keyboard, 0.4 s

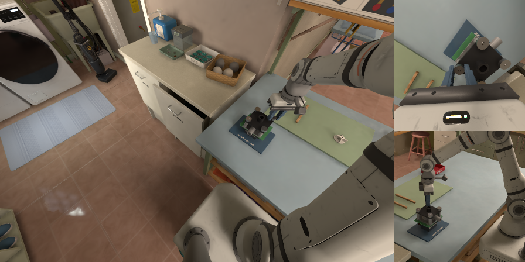R 337 493 379, 0 100 0, -100 0 0, 24. Base. Camera 626, 0 85 53, 100 0 0

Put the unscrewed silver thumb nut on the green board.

> q47 x4
